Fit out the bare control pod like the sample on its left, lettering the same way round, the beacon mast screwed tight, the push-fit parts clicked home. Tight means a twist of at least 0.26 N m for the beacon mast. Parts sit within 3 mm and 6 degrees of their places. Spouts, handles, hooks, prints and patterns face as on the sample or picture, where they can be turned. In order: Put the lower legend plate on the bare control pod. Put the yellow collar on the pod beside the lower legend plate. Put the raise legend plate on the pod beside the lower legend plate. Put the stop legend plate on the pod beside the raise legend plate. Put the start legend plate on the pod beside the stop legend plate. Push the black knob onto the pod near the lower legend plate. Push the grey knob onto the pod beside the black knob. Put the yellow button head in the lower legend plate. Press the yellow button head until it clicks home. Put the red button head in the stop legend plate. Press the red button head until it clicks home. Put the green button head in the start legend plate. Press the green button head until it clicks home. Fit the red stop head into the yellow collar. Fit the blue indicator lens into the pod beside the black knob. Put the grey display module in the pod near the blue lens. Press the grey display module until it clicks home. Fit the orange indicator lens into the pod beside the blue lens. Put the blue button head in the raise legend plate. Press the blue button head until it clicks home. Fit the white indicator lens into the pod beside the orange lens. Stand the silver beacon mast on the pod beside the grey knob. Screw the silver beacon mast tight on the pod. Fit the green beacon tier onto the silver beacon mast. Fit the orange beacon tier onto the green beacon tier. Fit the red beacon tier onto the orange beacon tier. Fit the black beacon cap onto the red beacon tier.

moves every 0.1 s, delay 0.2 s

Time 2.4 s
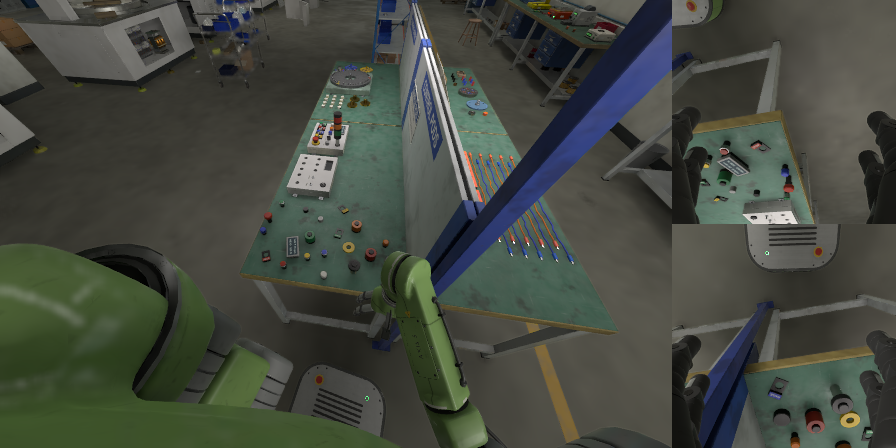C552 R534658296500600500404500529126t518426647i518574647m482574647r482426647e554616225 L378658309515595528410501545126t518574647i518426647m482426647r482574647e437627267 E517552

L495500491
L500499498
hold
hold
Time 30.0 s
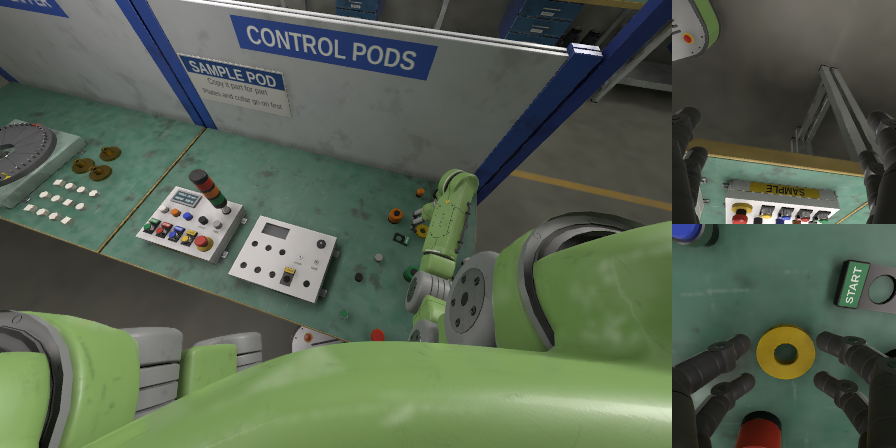C562 R583682345500600500404500530051t518466647i518534647m482533646r482466646e555627274 L355657239503595532400500510126t518574647i518426647m482426647r482574647e425621233 E490562

hold
R501503499
hold
Rt500503500i500498500m500498500r500503500
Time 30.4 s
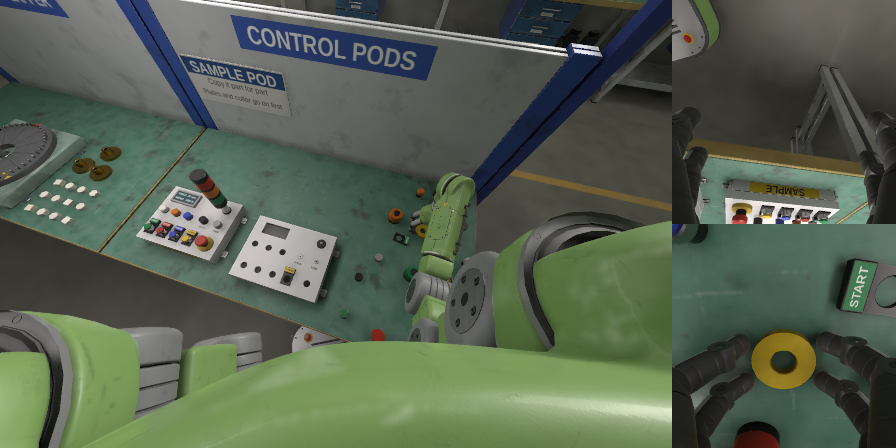C562 R583685345500600500404500529052t518466647i518534646m482534646r482466646e555628274 L355657239503595532400500510126t518574647i518426647m482426647r482574647e425621233 E490562

Rt500508500i500492500m500492500r500508500
Rt500502500i500498500m500499500r500502500
Rt500504499i500492499m500493499r500507499
Rt500508498i500486497m500487497r500513497
Rt500511497i500482496m500484496r500516496
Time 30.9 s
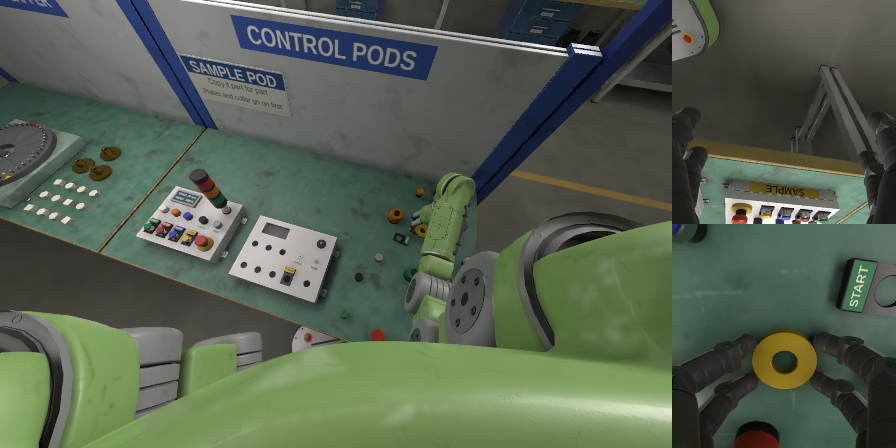C562 R583685345500600500404500530045t518471647i518531646m482530646r482470646e555628274 L355657239503595532400500510126t518574647i518426647m482426647r482574647e425621233 E490562

R500500499i500487497r500513497
R498490499
R492477499500499500500t500509498
R476468499500497500500
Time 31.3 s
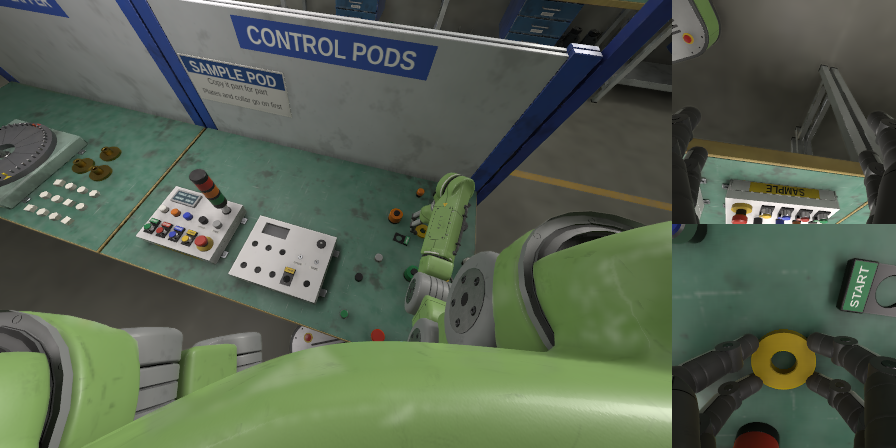C562 R582685345500600500404500530037t518473646i518526646m482526646r482473646e555628274 L355657239503595532400500510126t518574647i518426647m482426647r482574647e425621233 E490562

R458468498500493500500
R444477497500486500500
R437487496500479500500
R435495494499474501500
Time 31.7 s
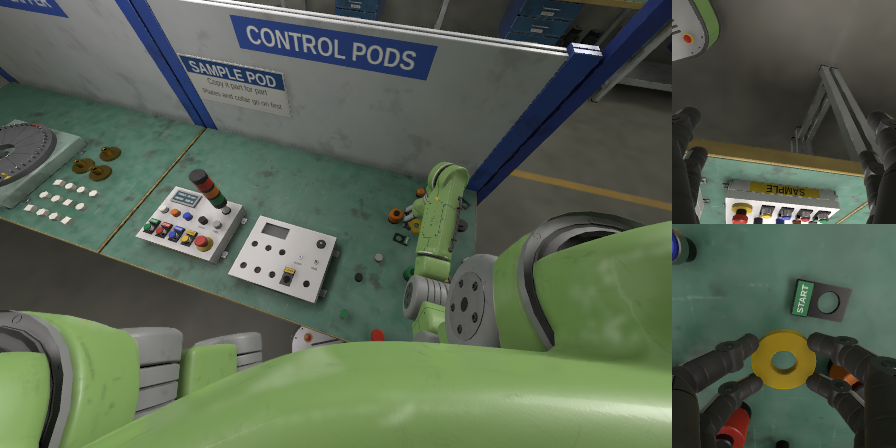C562 R570673345501600500403501523037t519473646i518526646m482526646r482474646e552625272 L355657239503595532400500510126t518574647i518426647m482426647r482574647e424621233 E490562

R435497492499472501500
R435498488500471501500
R436498485500471501500
R437497481500471501500
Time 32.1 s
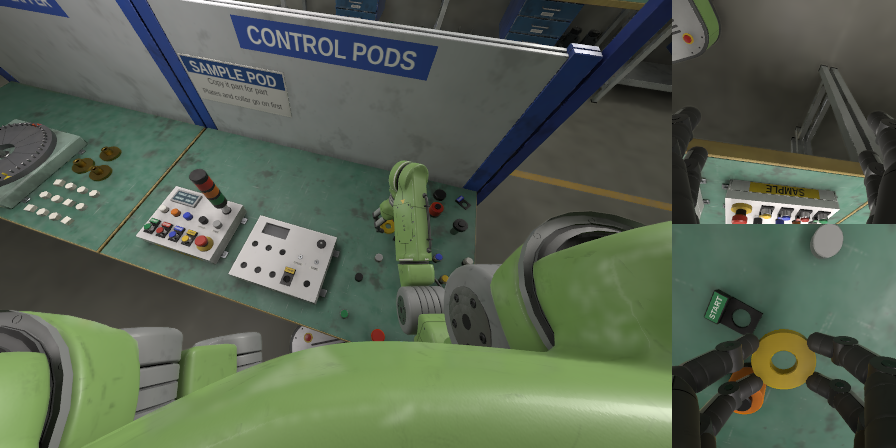C562 R543670342501600500401501486037t519473646i518526646m482526646r482474646e548624267 L355657239503595532400500510126t518574647i518426647m482426647r482574647e425621233 E490562

R437497479499471501500
R438498475499472501500e494496497
R440498472499472501500e494496497
R443497466500471502500e495497495
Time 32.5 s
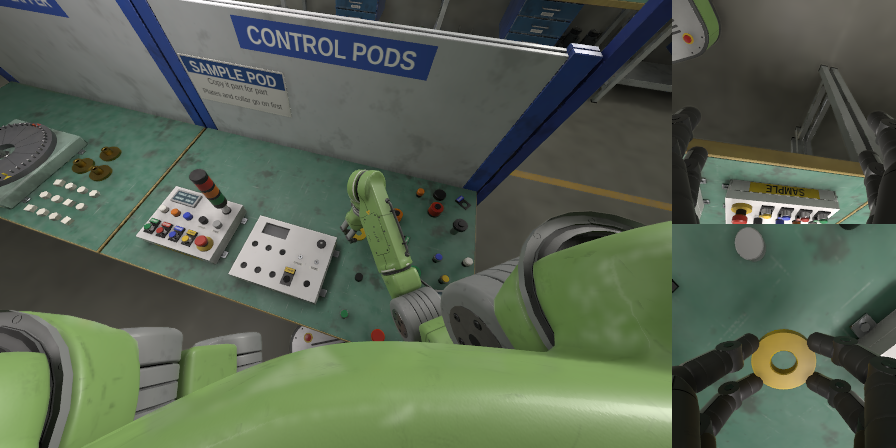C562 R517669334502600500415502448037t519473646i518526646m482526646r482474646e545624265 L355657239503595532400500510126t518574647i518426647m482426647r482574647e425621233 E490562

R447497461499471502500e496497494 Le500501500
R454497454499471501500
R460498448499472501500
R466499445499477501500
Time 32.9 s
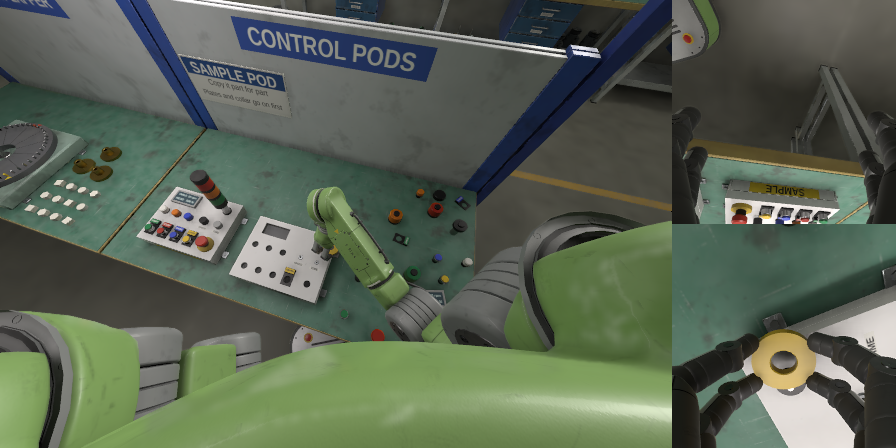C562 R494669320501600500442501419037t519473646i518526646m482526646r482474646e543623263 L355658239503595532400500510126t518574647i518426647m482426647r482574647e425622233 E490562

R472500446499483501500
R479504457499490501500
R486508471
R493506485499499501500
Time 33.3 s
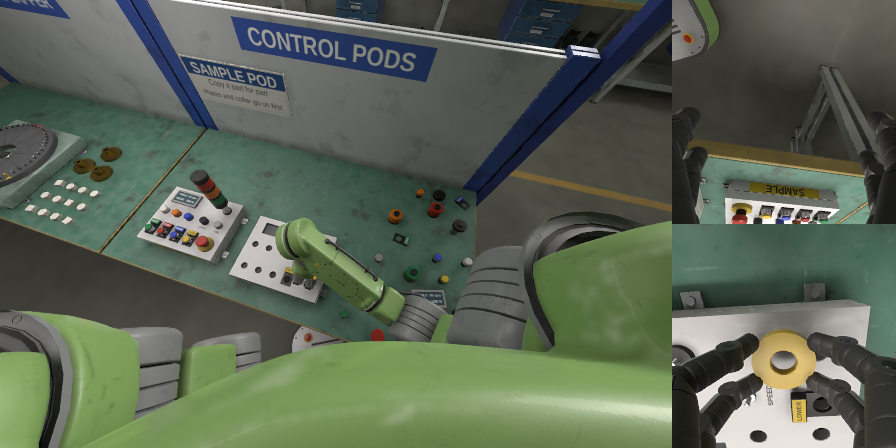C562 R481669298501600501469501405037t519473646i518526646m482526646r482474646e544623259 L355658239503595532400500510126t518574647i518426647m482426647r482574647e425622233 E490562

hold
hold
hold
hold
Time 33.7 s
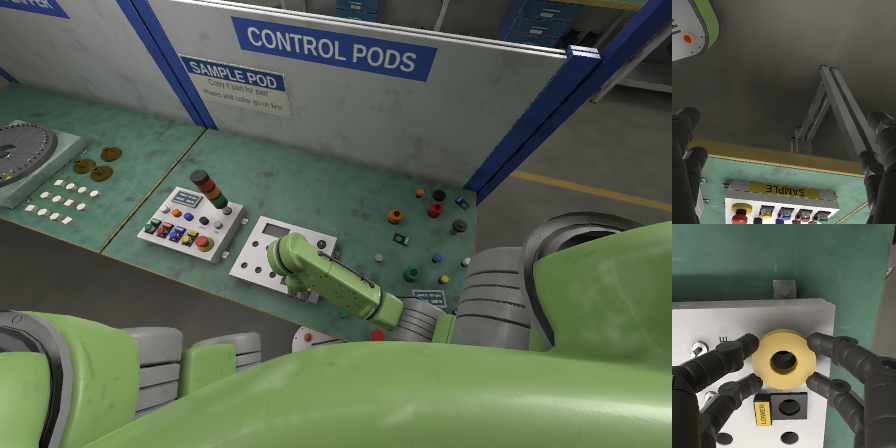C562 R478671292501600500470500405037t519473646i518526646m482526646r482474646e545624258 L355658239503595532400500510126t518574647i518426647m482426647r482574647e425622233 E490562

R501503500
R501506501
R501507501
R500507500
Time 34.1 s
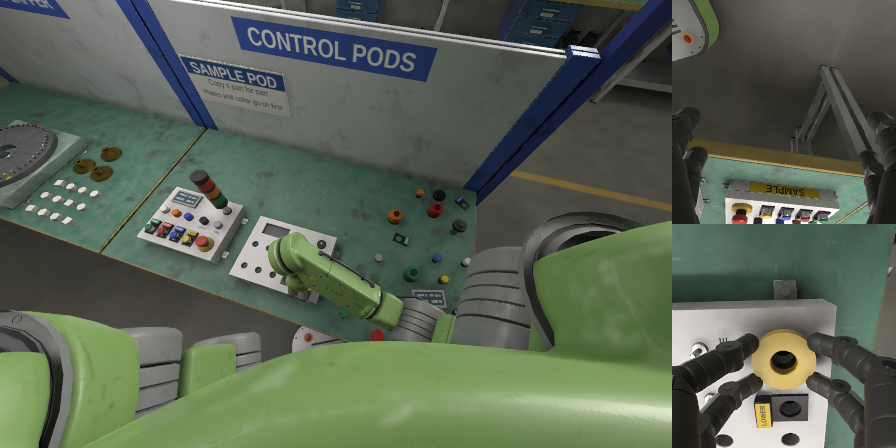C562 R478672293501600500470500404037t519473646i518526646m482526646r482474646e545625258 L355658239503595532400500510126t518574647i518426647m482426647r482574647e425622233 E490562

hold
hold
hold
hold
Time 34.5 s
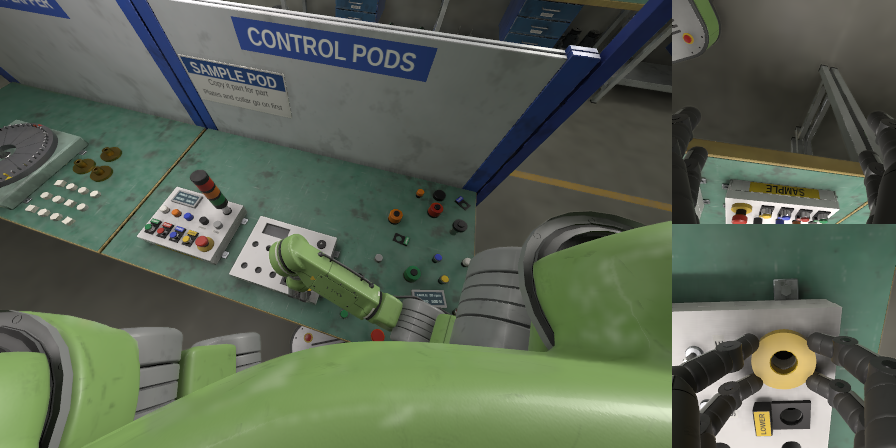C562 R478674293501600500470500405037t519473646i518526646m482526646r482474646e545626258 L355658239503595532400500510126t518574647i518426647m482426647r482574647e425622233 E490562

Rt500507498i501491498m501491498r501509498
Rt500502499i500497499m500497499r500503499
Rt500499500i500501500m500501500r500499500
Rt500499500i500501500m500501500r500499500
Rt500498500i500502500m500502500r500498500
R502498501t500498500i500502500m500502500r500498500
R505488506t500497500i500503500m500503500r500497500
R509479514
R518478530500500501500i500502500m500502500r500498500
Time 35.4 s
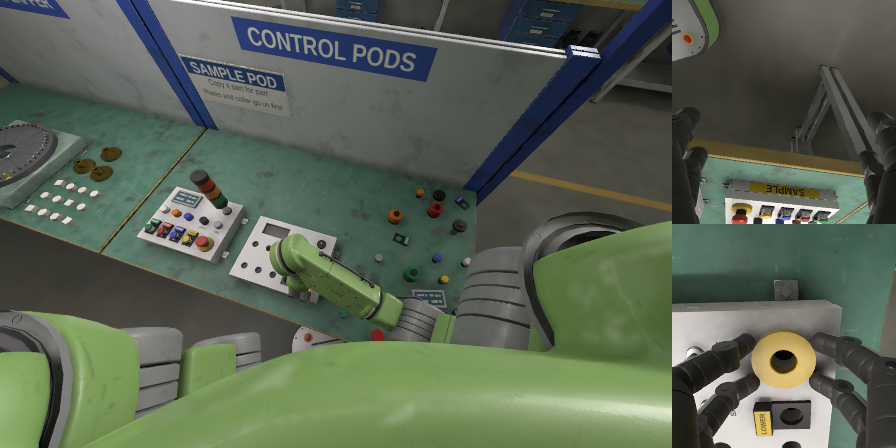C562 R478673293501600500470500404043t519470646i518529646m482529646r482471646e545626258 L355658239503595532400500510126t518574647i518426647m482426647r482574647e425622233 E490562

R528484546500502501500i500502501m500502501r500498501
R535492555501504502500t500499501
R539498557501506502500
R544501554502507502500t500499500
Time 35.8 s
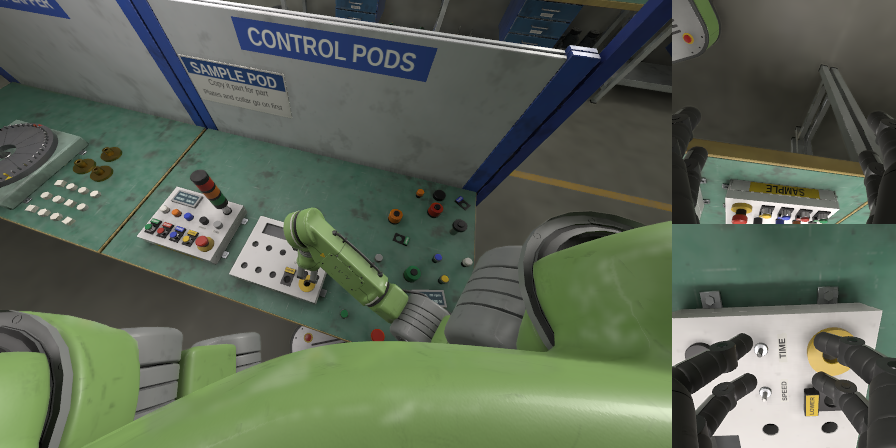C562 R486666307499600500469499405048t519468646i518532646m482532646r482468646e545622260 L355658239503595532400500510126t518574647i518426647m482426647r482574647e425622233 E490562

R548502550502508502500
R553503545503509502500
R555502542503509502500
R558502539503508502500
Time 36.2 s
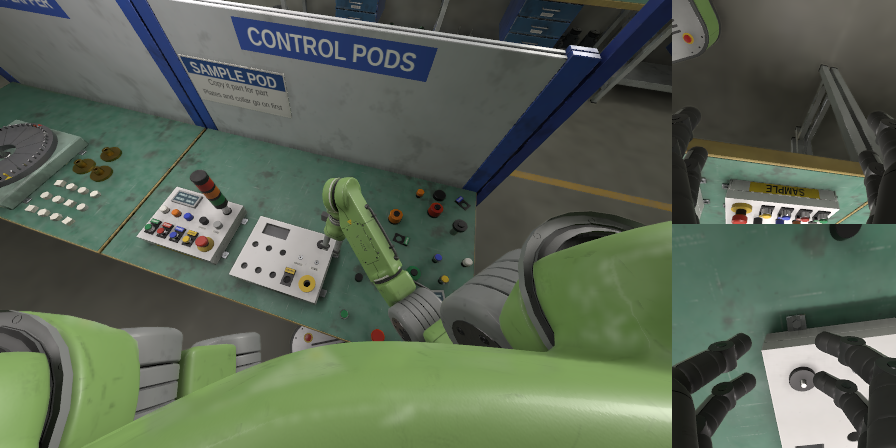C562 R504666329495600501459499409049t519467646i518533647m482533647r482467647e544622263 L355658239503595532400500510126t518574647i518426647m482426647r482574647e425622233 E490562

R560502536502508502500
R562502533502508502500
R563502532503508502500
R564502531503509502500
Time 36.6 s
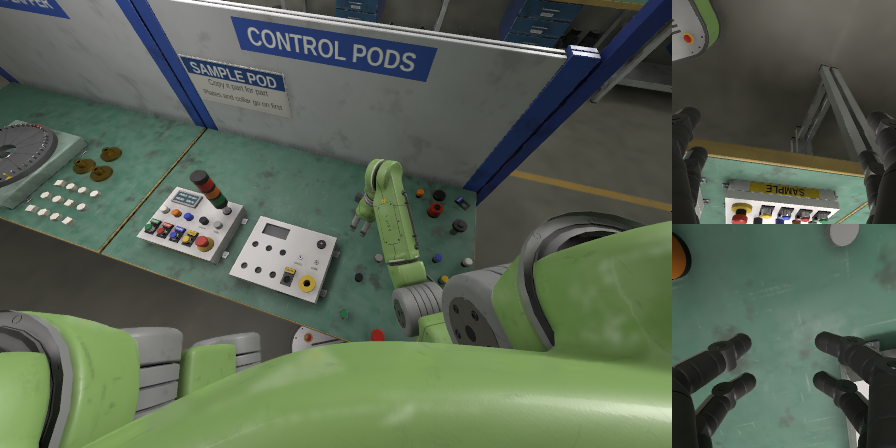C562 R528667345491600504449499414050t519467646i518533647m482533647r482467647e546622268 L355658239503595532400500510126t518574647i518426647m482426647r482574647e425622233 E490562

R564502528503509502500
R565501527503508502500
R566501526503508502500
R566501525503509502500
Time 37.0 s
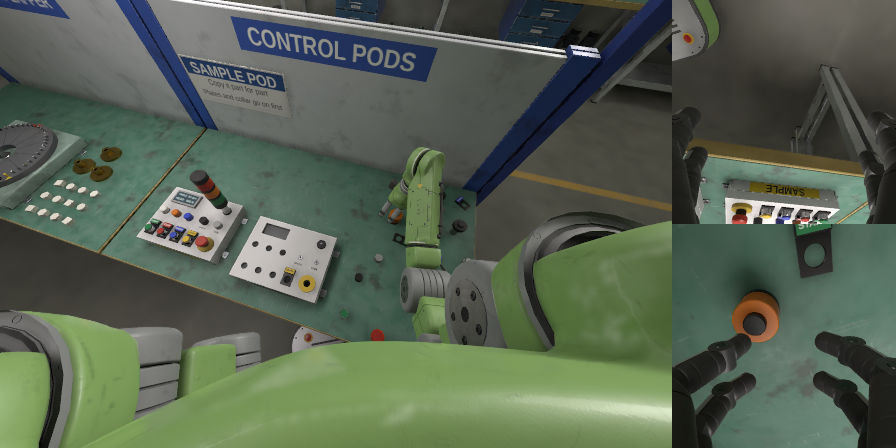C562 R553668357488599508439499421050t519467646i518533647m482533647r482467647e550622276 L355658239503595532400500510126t518574647i518426647m482426647r482574647e425622233 E490562

R566501524503509501500
R566501523503508501500
R566501522503508501500
R566502521503508501500
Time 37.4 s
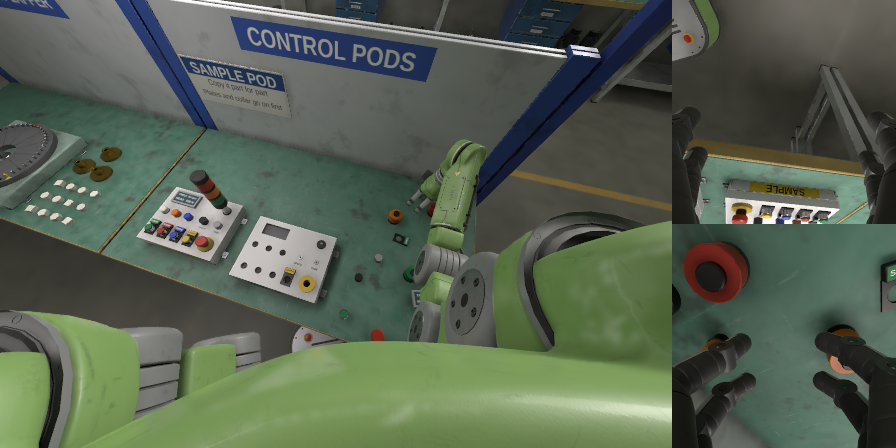C562 R580668368486598513430499428050t519467646i518533647m482532647r482467647e559620288 L355658238503595532400500510126t518574647i518426647m482426647r482574647e425622233 E490562

R566504521503508501500
R565507520503506501500
R561511519502504500500e539473528
R545514514e531476522
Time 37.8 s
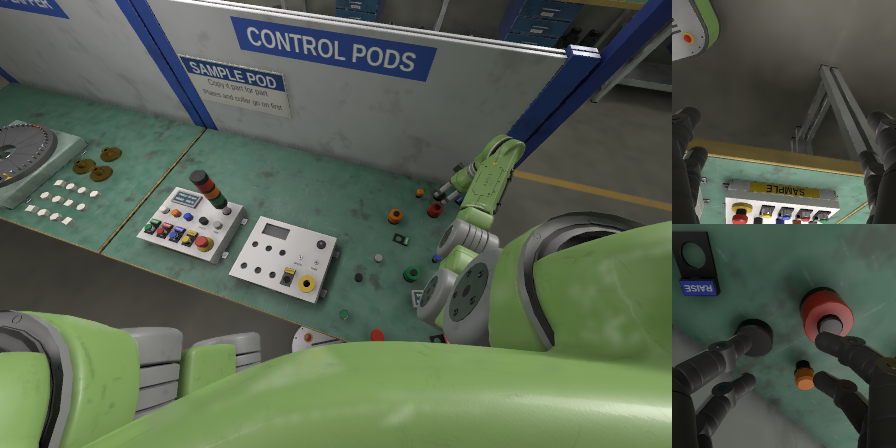C562 R606670377484597517423499436050t519467646i518533647m482532647r482467647e574614300 L355658238503595532400500510126t518574647i518426647m482426647r482574647e424622233 E490562

R528516509e520484515
R512511504
hold
hold
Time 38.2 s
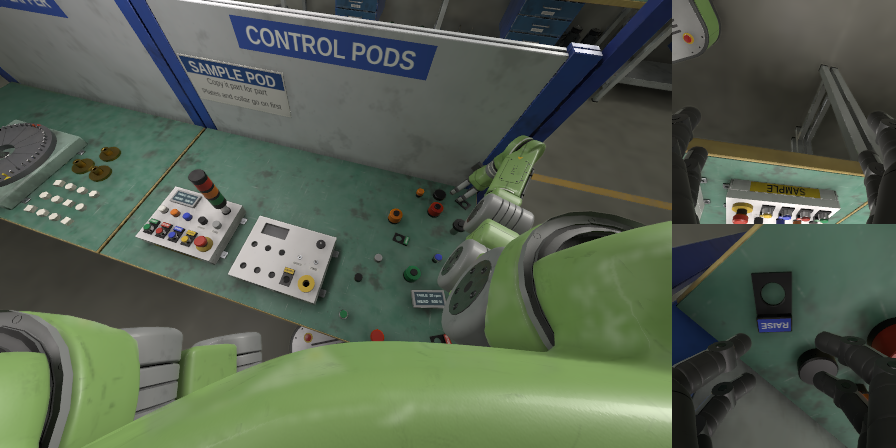C562 R623675382484597518422499438050t519467646i518533647m482532647r482467647e586603309 L354657238503595532400500510126t518574647i518426647m482426647r482574647e424621233 E490562

hold
hold
hold
hold
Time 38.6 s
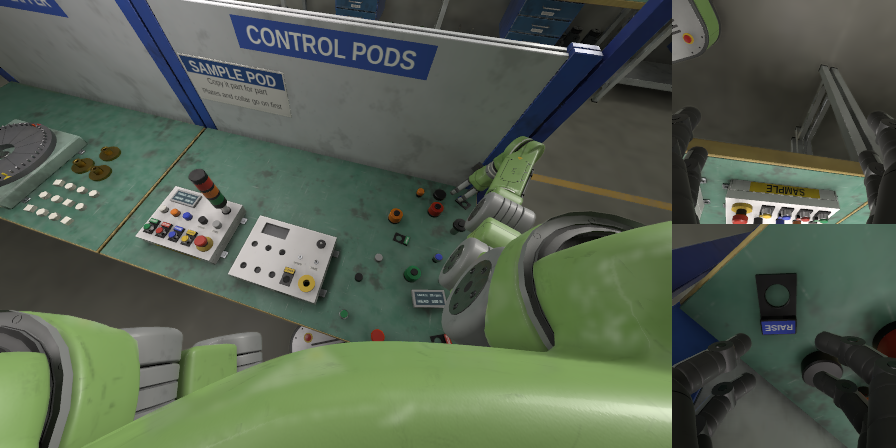C562 R623676383485597519422500438050t519467646i518533647m482532647r482467647e587603310 L354657238503595532400500510126t518574647i518426647m482426647r482574647e424621233 E490562

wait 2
R500506500t500501500i500499500
R500514501t500504500i500494499m500494499r500506499
R500518502500499500500t500502500i500498500m500498500r500502500
R501516502t500502500i500497500m500497500r500503500
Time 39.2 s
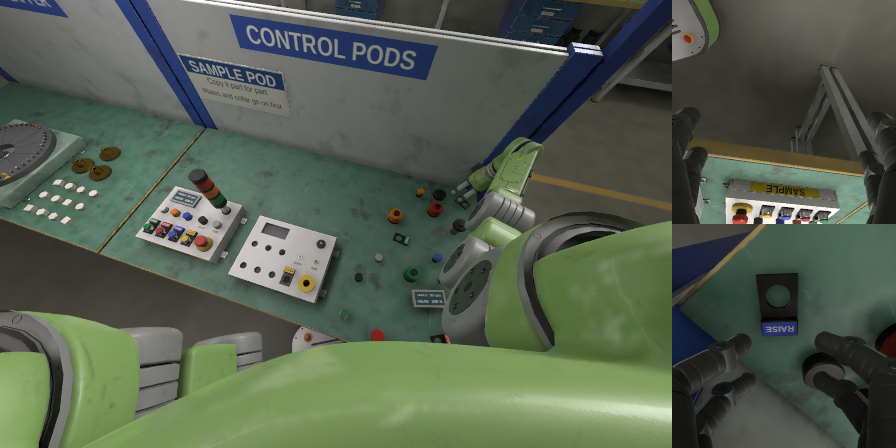C562 R623677383485597519422500438049t519467646i518532647m482532647r482467647e587603310 L355657238503595532400500510126t518574647i518426647m482426647r482574647e424621233 E490562

R501509501t500506499i500492499m500492499r500508499
Rt500501500i500498500m500498500r500502500e497515497
Ri500502500m500501500r500499500e497513496
Rt500498501
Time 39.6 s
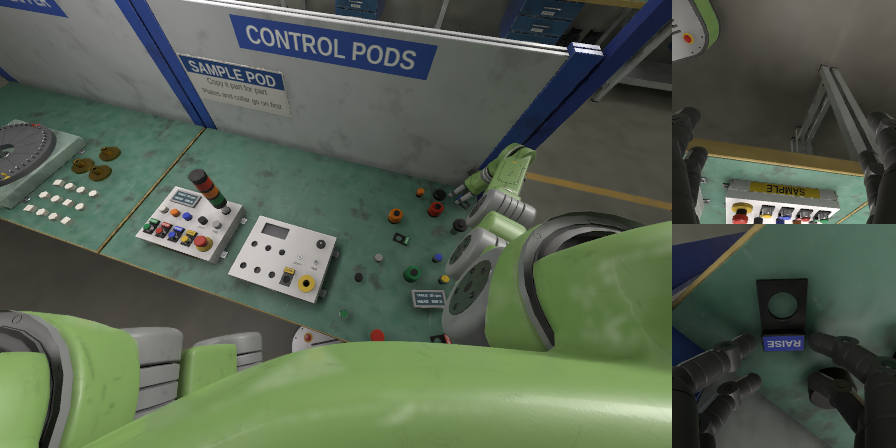C562 R623683384485597518422500437037t519473646i518526646m482526646r482474646e589603312 L354657238503595532400500510126t518574647i518426647m482426647r482574647e424621233 E490562

hold
Rt500502500i500497500m500498500r500502500
Rt500508500i500491501m500492501r500508501
Rt500503500i500499500m500499500r500501500
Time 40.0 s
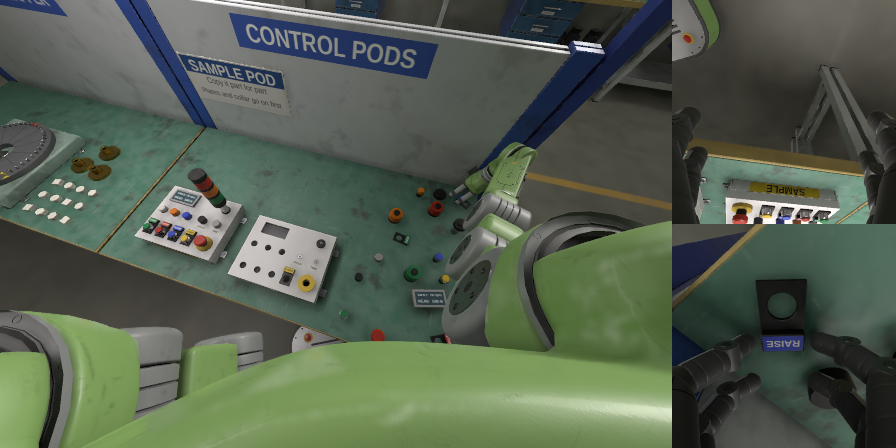C562 R623682384485597519422500437042t519471647i518529646m482528646r482472646e588606311 L354656238503595532400500510126t518574647i518426647m482426647r482574647e424620233 E490562

Rt500505499i500494499m500494499r500507499
Rt500508497i500489496m500489496r500511496
Rt500511497i500485496m500486496r500514496
R499497499i500487496
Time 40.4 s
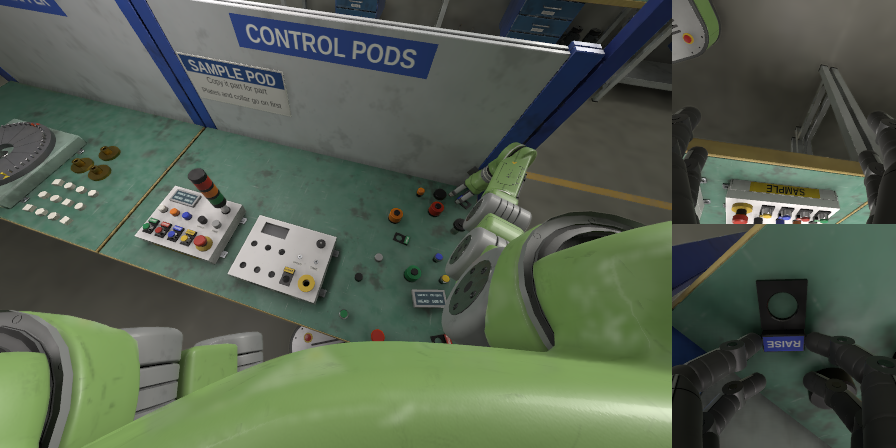C562 R623682384485597519422500437032t519476646i518524646m482522646r482478646e588606311 L354656238503595532400500510126t518574647i518426647m482426647r482574647e424620233 E490562

R497487499i500487496
R492475498
R477466496
R460463493500501500500
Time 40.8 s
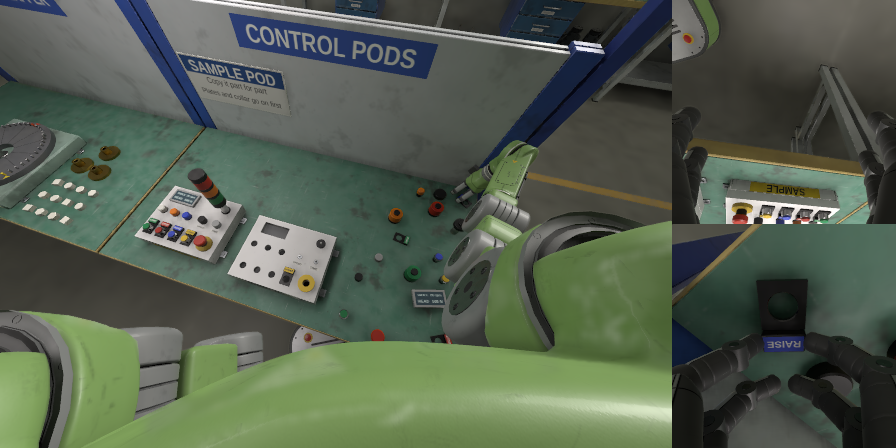C562 R622679384485597519422500437029t519477646i518523646m482510642r482490643e587606311 L354656238503595532400500510126t518574647i518426647m482426647r482574647e424620233 E490562

R446470491500504501500
R439479491501506501500
R435488490501508501500
R435493490500510501500
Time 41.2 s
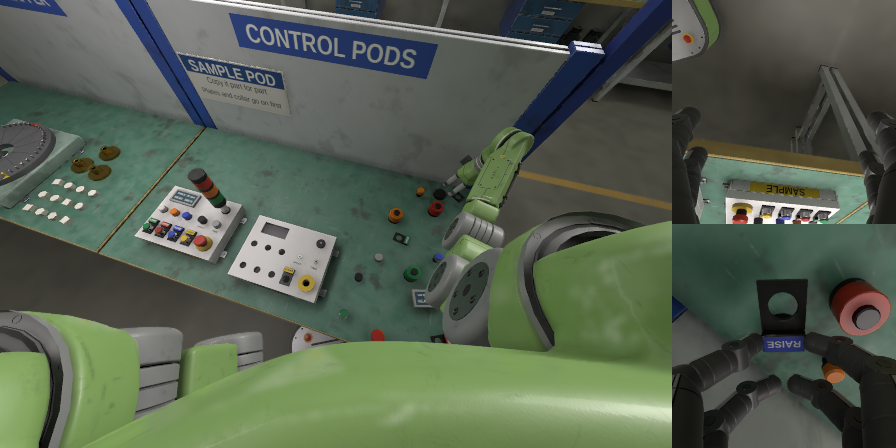C562 R606666381486597520420501440029t519477646i518523646m482510642r482490642e577614304 L354656238503595532400500510126t518574647i518426647m482426647r482574647e424620233 E490562

R435497489500511502500
R434498488501511502500
R435499486501511502500
R436499484501511502500
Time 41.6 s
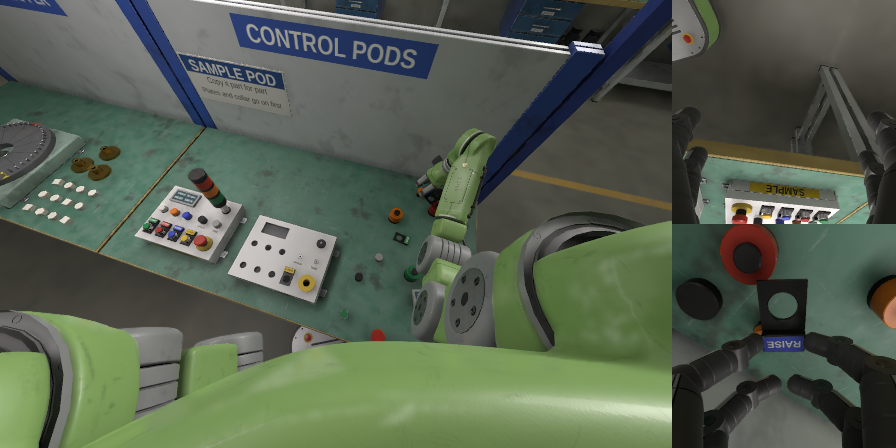C562 R579663377488597524412501453029t519477646i518523646m482510642r482490642e563622294 L355656238503595532400500510126t518574647i518426647m482426647r482574647e425620233 E490562

R436499482501511502500
R437498480501512501500
R438498479501512501500
R439498477501511501500
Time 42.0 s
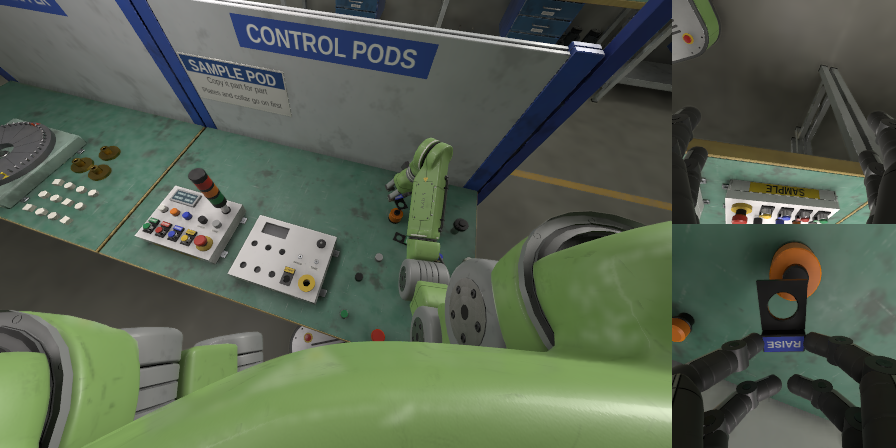C562 R552662371491596527405501468029t519477646i518523646m482510642r482490642e552629283 L355656238503595532400500510126t518574647i518426647m482426647r482574647e425620233 E490562

R439498475501511502500
R440497474501511502500
R441497472501511501500
R442498470501511501500
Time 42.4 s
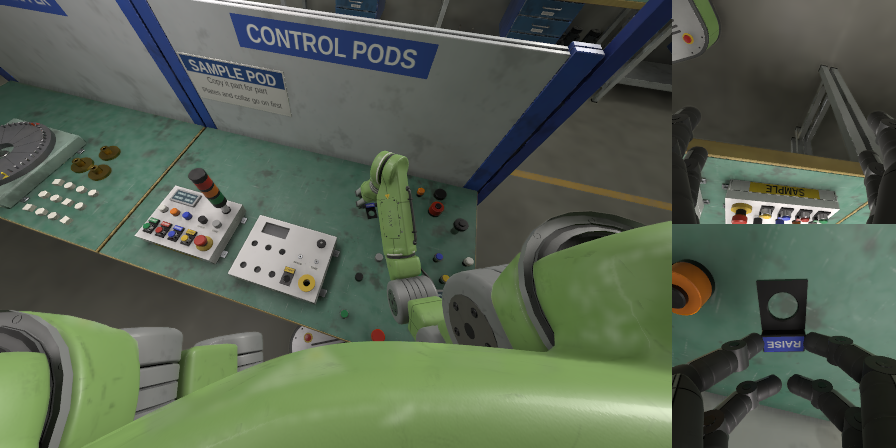C562 R527662361496595530401501484029t519477646i518523646m482510642r482490642e545632274 L355656239503595532400500510126t518574647i518426647m482426647r482574647e425620233 E490562

R443498469501512501500
R444498468501512501500
R444497467501511501500
R445497465500511501500
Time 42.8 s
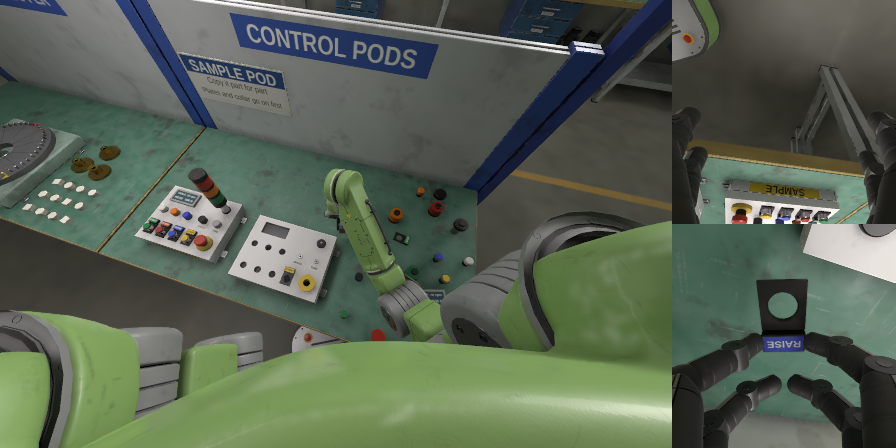C562 R503661349501595532400501501029t519477646i518523646m482510642r482490642e541633269 L355656239503595532400500510126t518574647i518426647m482426647r482574647e425620233 E490562

R447498463500511501500
R448498461501511501500
R449498459501510501500
R451499458500509501500
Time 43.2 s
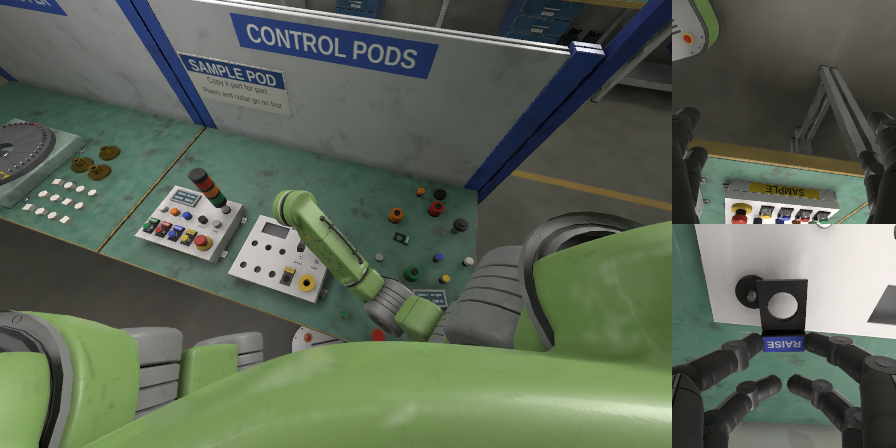C562 R480660334506594533402500517029t519477646i518523646m482510642r482490642e533631269 L355656239503595532400500510126t518574647i518426647m482426647r482574647e425620233 E490562

R453502458500506500500
R457507461500504500500
R469512471
R482515483
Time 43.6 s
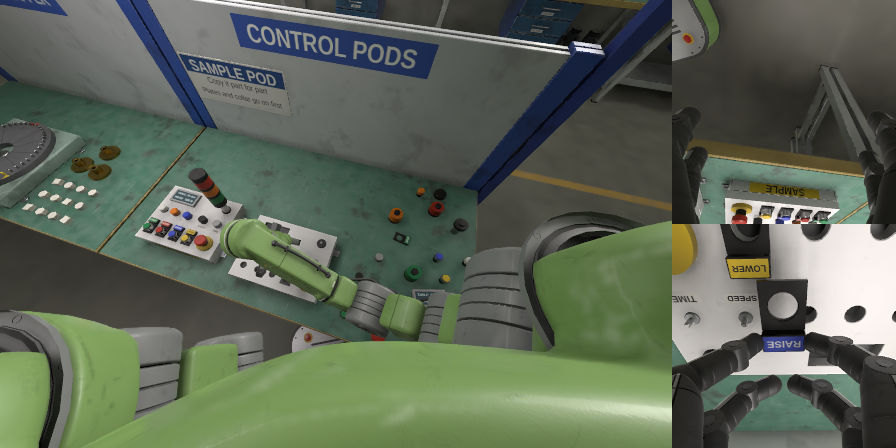C562 R460660317511593534404501529029t519477646i518523646m482510642r482490642e522629268 L355656239503595532400500510126t518574647i518426647m482426647r482574647e425620233 E490562

R493511493 L502499500
hold
hold
hold
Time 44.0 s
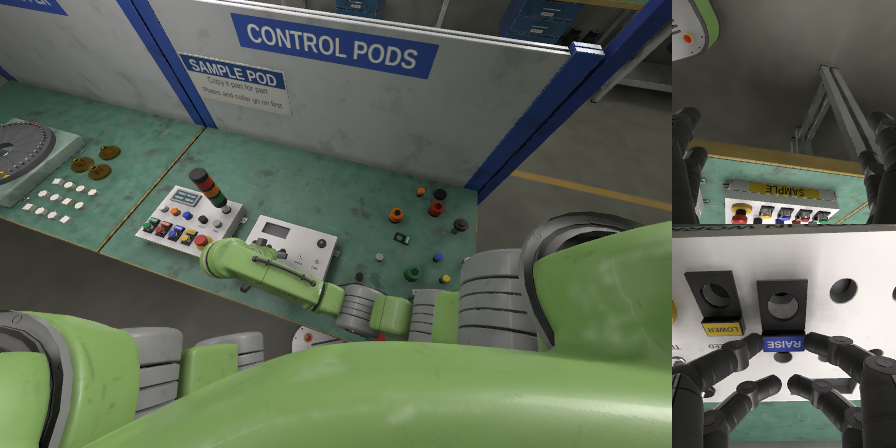C562 R453665310511593534405501530029t519477646i518523646m482510642r482490642e516629267 L355657239503595532400500510126t518574647i518426647m482426647r482574647e426620233 E490562

hold
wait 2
R502500500
hold
hold
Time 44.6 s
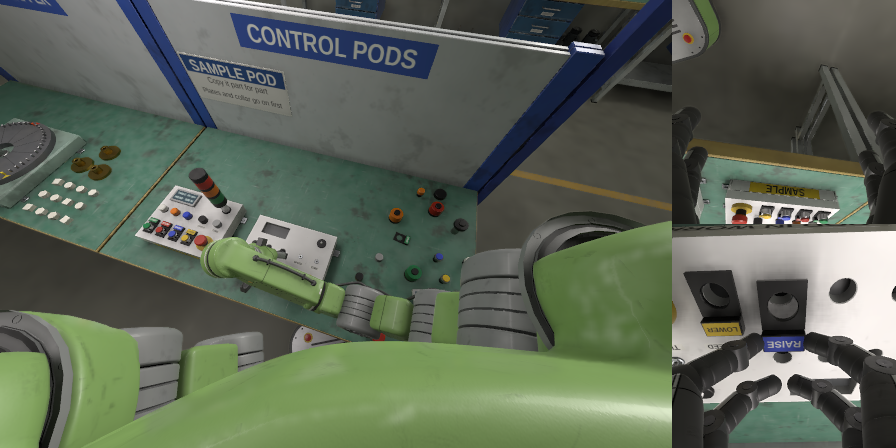C562 R453665310511594533404500530029t519477646i518523646m482510642r482490642e516629267 L355657239503595532400500510126t518574647i518426647m482426647r482574647e425620233 E490562

R501499499
hold
R502501499
R502505499
R502507498
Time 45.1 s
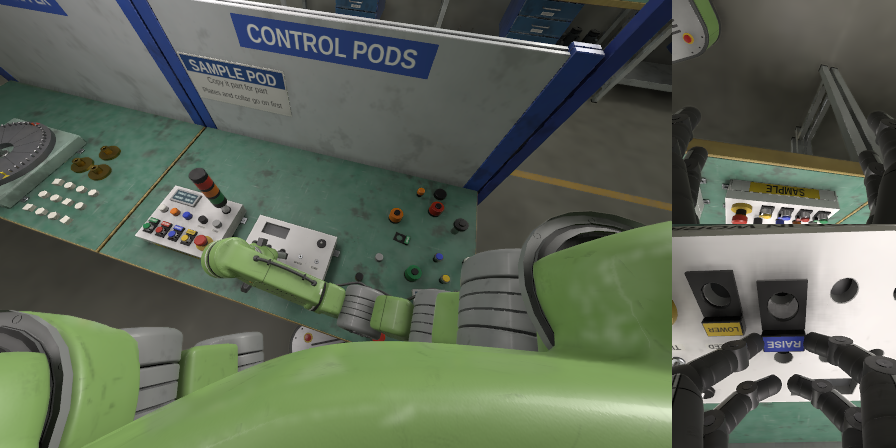C562 R453665310511594533404500530029t519477646i518523646m482510642r482490642e517629267 L355657239503595532400500510126t518574647i518426647m482426647r482574647e425620233 E490562

R502507499499500501500
R501505499
R501503500
hold
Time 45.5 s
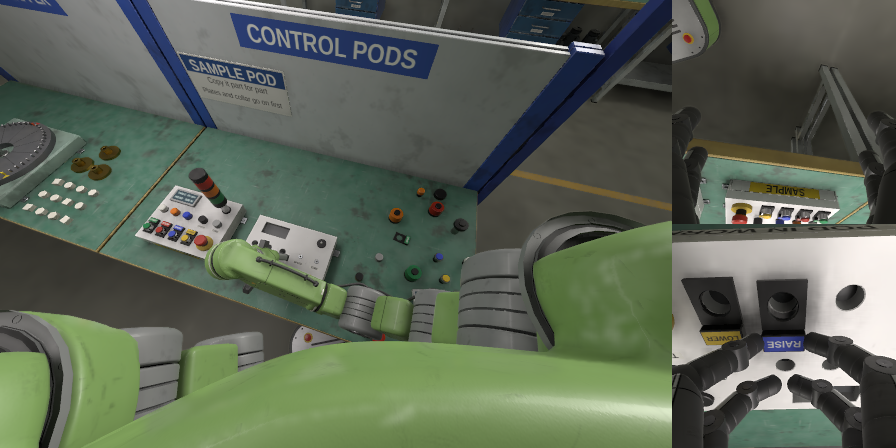C562 R453668310510594533405500530029t519477646i518523646m482510642r482490642e517630267 L355657239503595532400500510126t518574647i518426647m482426647r482574647e425620233 E490562

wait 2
R501499499t500505498i500493498
Rt500499500i500499500
Ri500501500m500501500r500499500
Rt500499500i500502500m500502500r500498500
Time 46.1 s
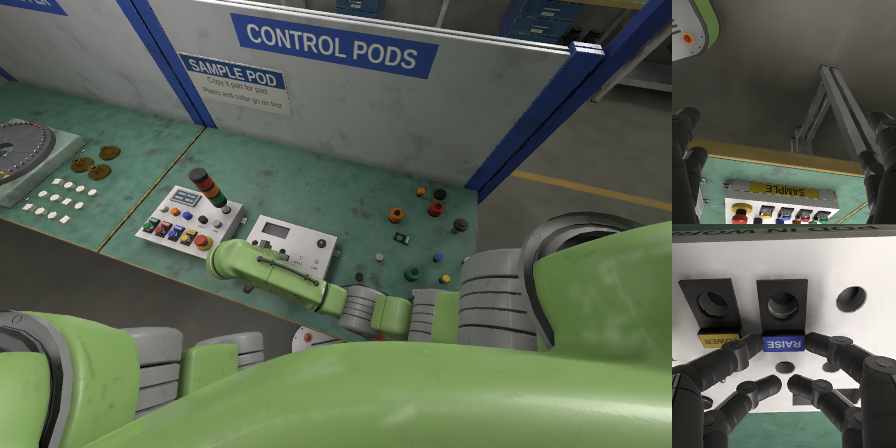C562 R453669310510594533405500530030t519477646i518523646m482510642r482490642e518631267 L355657239503595532400500510126t518574647i518426647m482426647r482574647e425620233 E490562

Rt500498500i500502500m500503500r500497500
R502498501t500497500i500503500m500504501r500496501
R508492505m500505501r500495501
R517486512500499500500t499500500i500501500m500510502r500490502
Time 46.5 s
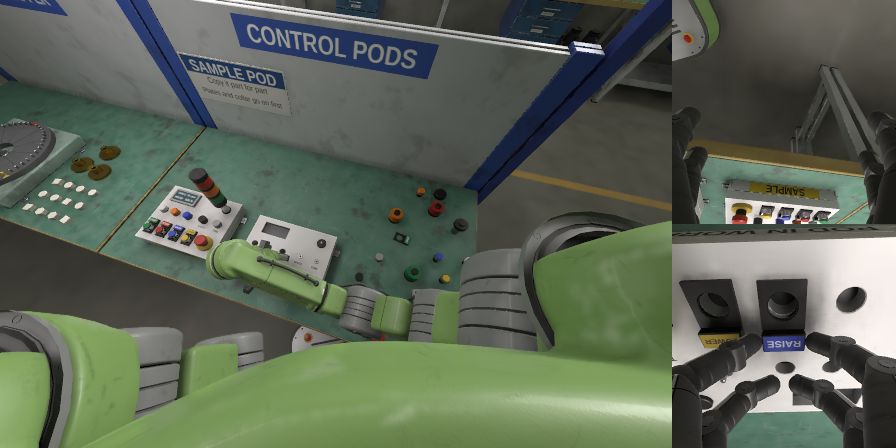C562 R453669310510594533405500530034t519475647i518525646m482512642r482488642e518631267 L355657239503595532400500510126t518574647i518426647m482426647r482574647e425620233 E490562

R531487523500494500500t500501500i500499500m500510503r500490503
R543491534500488500500i500499500m500509503r500491503
R550495539499479500500
R553498540499472500500m500503501r500497501
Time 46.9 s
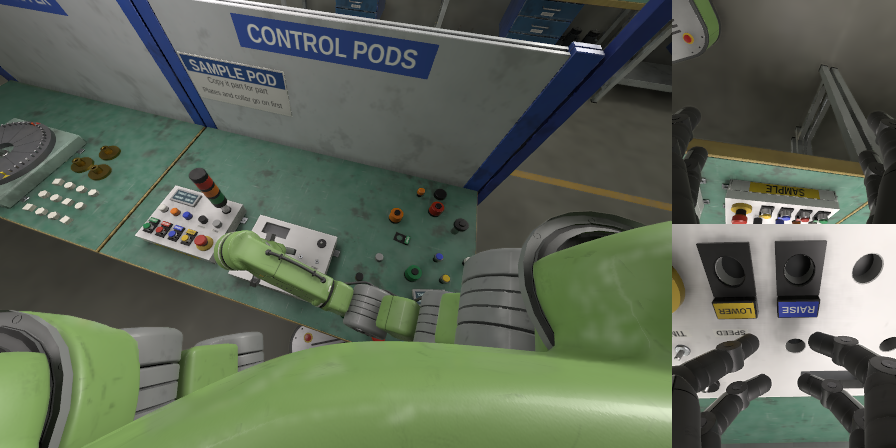C562 R460664315509594533404500526038t518474647i518527646m482521645r482479645e522631267 L355657239503595532400500510126t518574647i518426647m482426647r482574647e426620233 E490562

R555500538499467499500
R556500535499465499500
R557500531499465499500
R559501529499465499500
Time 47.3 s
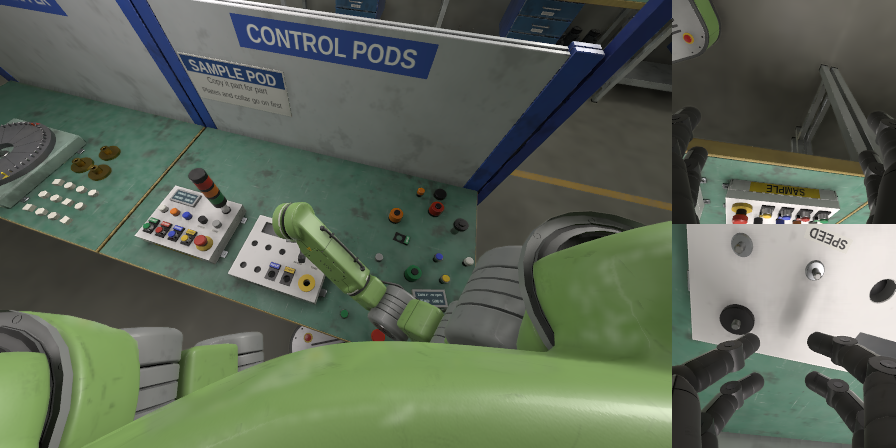C562 R480663332496595531401499490037t519474647i518526646m482526647r482474647e537634266 L355656239503595532400500510126t518574647i518426647m482426647r482574647e425620233 E490562

R561501526499465498500
R562501524499465498500
R563501521499465498500
R564501518499464498500
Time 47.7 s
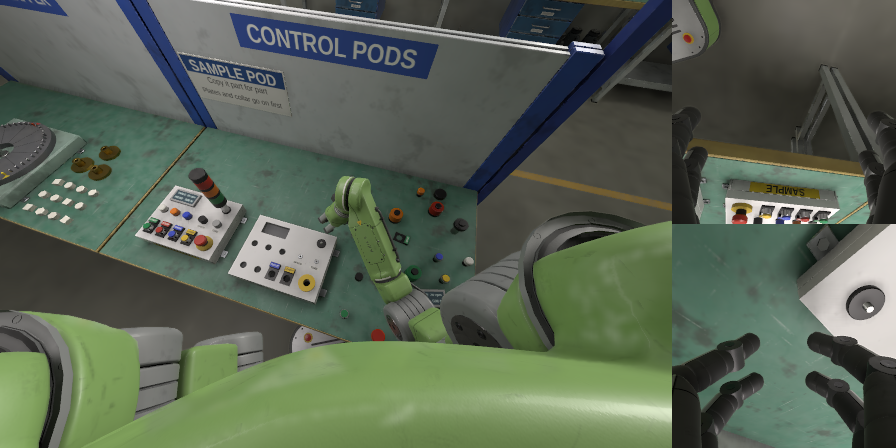C562 R504664344482596524418499442037t519474647i518526646m482526647r482474647e544634265 L355657239503595532400500510126t518574647i518426647m482426647r482574647e425620233 E490562

R564500514500464497500
R565500510500465497500
R566500504500465497500
R565501497500464497500
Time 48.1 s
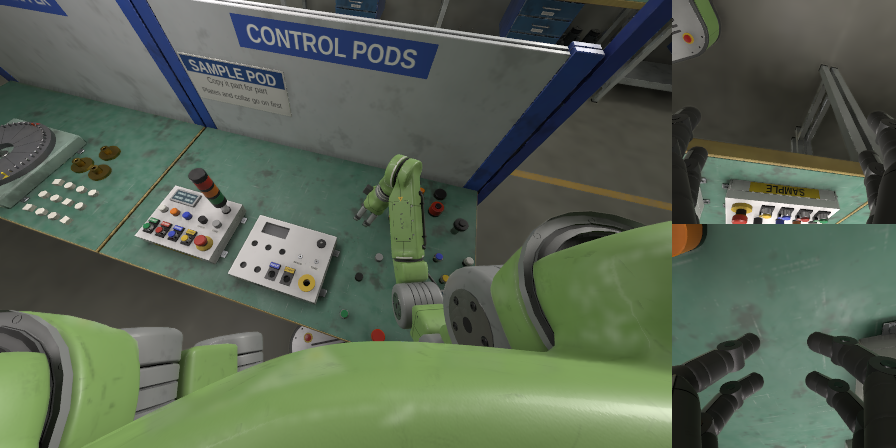C562 R529664351475596511457499410037t519474647i518526646m482526647r482474647e548630272 L355657239503595532400500510126t518574647i518426647m482426647r482574647e425620233 E490562

R563501487500464497500
R560501478500465496500
R556501468501465496500
R551501461501467497500e505476485 Le500501500
